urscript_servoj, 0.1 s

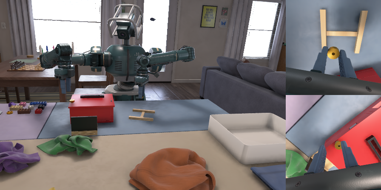R joints 90 63 -72 95 -88 109 148, 459 -362 174, -1 0 -100, -90 43 1, 33. L joints 106 25 -100 108 -77 83 140, 396 53 117, 0 0 -100, 86 -50 0, 25. Torso joints 265. Base. Camera 1606 -183 507, -94 19 -30, 18 98 4
servoj([1.5731, 1.0964, -1.2509, 1.6515, -1.5386, 1.8986, 2.5780]) # right
rq_move(178) # right
servoj([1.8584, 0.4438, -1.7463, 1.8903, -1.3417, 1.4442, 2.4520]) # left
rq_move(197) # left
set_torso([0.265])
set_base([0.000, 0.000, 0.0000])

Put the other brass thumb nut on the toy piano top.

servoj([1.5730, 1.0968, -1.2504, 1.6510, -1.5376, 1.8983, 2.5773]) # right
servoj([1.8537, 0.2493, -1.7135, 1.6827, -1.3159, 1.4675, 2.4444]) # left
rq_move(255) # left
set_base([0.000, 0.000, 0.0001])
